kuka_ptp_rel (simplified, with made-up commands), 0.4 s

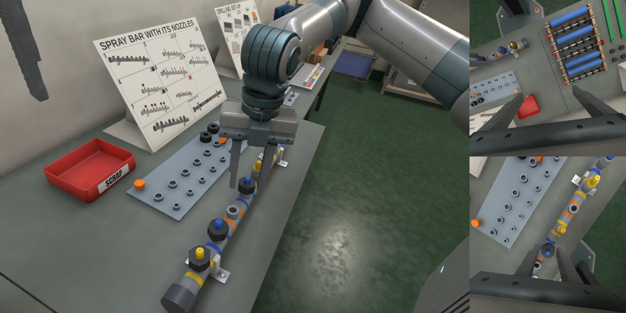R joints 103 33 -98 129 -83 83 149, 446 -107 94, 0 0 -100, -80 -60 0, 45. L joints 125 37 -103 92 -62 98 -126, 594 221 319, 0 0 -100, 0 100 0, 128. Torso joints 559. Base. Camera 243 244 470, 45 -65 -61, -77 -63 10

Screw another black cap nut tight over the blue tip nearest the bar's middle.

R: PTP_REL {A1 -1.43, A2 0.24, A3 2.07, A4 -0.11, A5 -0.01, A6 1.72, A7 -46.35}
L: PTP_REL {A1 0.12, A2 -0.07, A3 0.04, A4 -0.20, A5 0.10, A6 0.17, A7 -0.08}
SET_torso({t1 -1.8})
